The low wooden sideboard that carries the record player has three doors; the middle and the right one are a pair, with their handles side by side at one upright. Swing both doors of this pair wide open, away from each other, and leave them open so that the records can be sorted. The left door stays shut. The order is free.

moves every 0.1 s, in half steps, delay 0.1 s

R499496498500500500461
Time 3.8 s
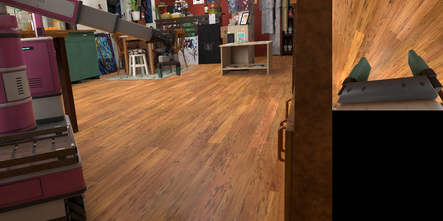C513 R498551668500600500407500463094e477493657

R503500487499498498500
R509504470497496497500
R517508445495494494500
R521512425492490494500
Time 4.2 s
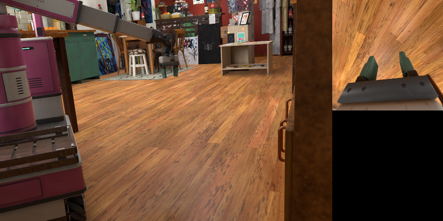C513 R500552662502600498408501461055e478495653

R524518410491488492500
R529520401490488490500
R530520395490486490500
R532520394488486489500
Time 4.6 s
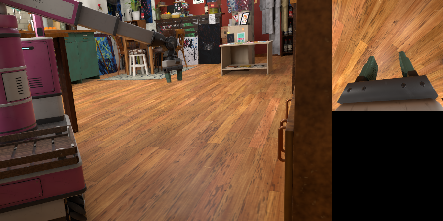C513 R507557642508599492412504453055e480499638

R533522392488486489500
R533522392488486489500
R534520394488486489500
R534518394488486489500
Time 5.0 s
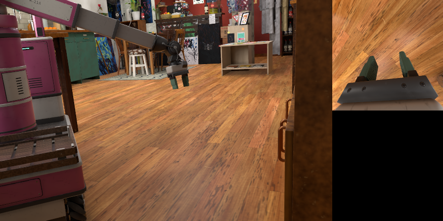C513 R513562623516598486417506445055e482503625

R534520394488486489500
R533520395488486489500
R534520397488486489500
R536520395488486489500
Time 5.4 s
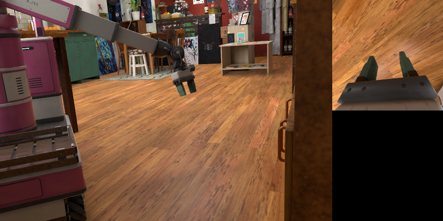C513 R521566601525595481424507436055e485509609

R537520394490488490500
R537520394490488490500
R538520396488486489500
R537520397488486489500
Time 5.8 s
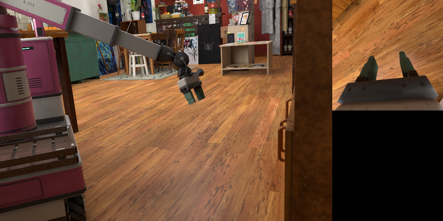C513 R529571580534591477431508428055e489515591

R540518397488486489500
R540518397488486489500
R541518399488486489500
R541518399488486489500
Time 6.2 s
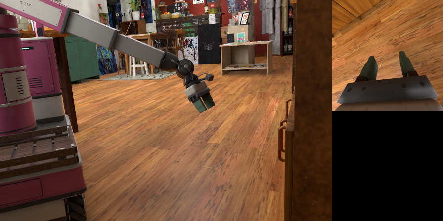C513 R539576556545585474440507420055e494523569

R544518399488486489500
R545518398490488490500
R547516399490488490500
R549516402488486489500
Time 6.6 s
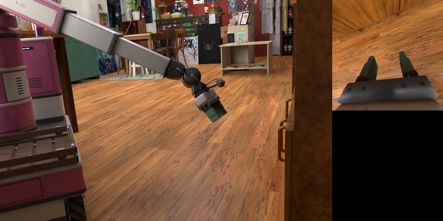C513 R549581535553580472448504414055e500530551

R553514404488486489500
R556514405488486489500
R558512413490488490500
R555508426492490491500
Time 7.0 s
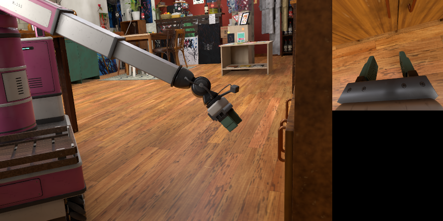C513 R559584518561574472457501410055e506535538

R549504444495494494500
R542500463
R529500479
hold
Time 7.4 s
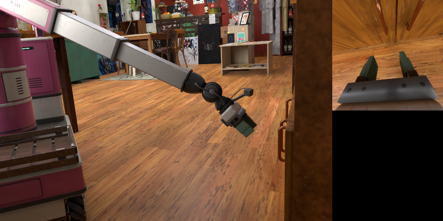C513 R570585507565571472460500408055e516539526

hold
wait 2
R500496500
hold
R500494500
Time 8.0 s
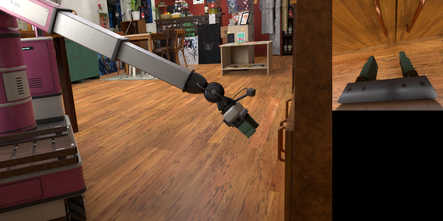C513 R570585507565571472460500408055e516539526

hold
hold
R503496497
R520496489
